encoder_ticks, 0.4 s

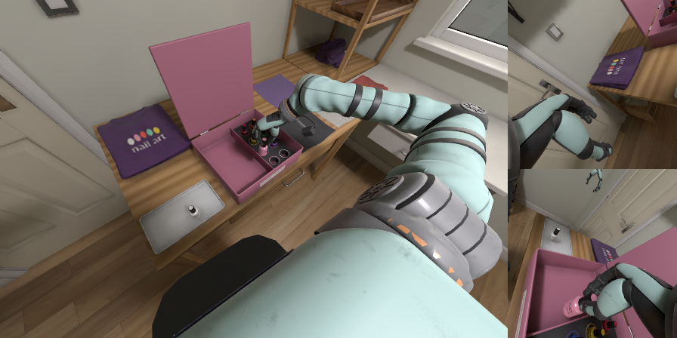R joints 18 85 -16 125 109 -61 2, 391 -280 181, 0 0 -100, 60 80 0, 9, tips 12 28 105, 18 47 105, 3 51 105. L joints 14 92 -3 121 99 -68 42, 438 361 243, 0 0 -100, -97 26 0, 46, tips 13 -9 105, 17 -69 106, 4 -68 106. Torso joints 258. Base. Head -32 52. Camera 111 -40 591, 43 -32 -84, -52 -85 6
2250,3015,1871,3476,3285,1349,2071,9,12,28,105,18,47,105,3,51,105,2206,3098,2014,3425,3171,1275,2529,46,13,-9,105,17,-69,106,4,-68,106,258,0,0,2048,1686,2642

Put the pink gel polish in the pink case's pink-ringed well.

2095,3024,1966,3376,3375,1375,1859,0,14,45,99,17,37,101,3,45,103,2207,3099,2014,3425,3173,1274,2529,46,12,-10,105,17,-68,106,4,-69,105,257,0,0,2048,1686,2642
